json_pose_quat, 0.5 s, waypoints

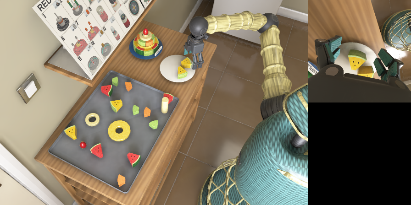R 498 -455 906, -1 -1 -100, -55 83 0, 98. Camera 481 570 2036, 11 -53 -84, -97 -22 1
{"arm": {"position": [0.498, -0.455, 0.906], "rotation": [0.004, 0.288, -0.958, 0.002], "gripper": 0.098}}

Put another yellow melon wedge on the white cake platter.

{"arm": {"position": [0.499, -0.455, 0.926]}}
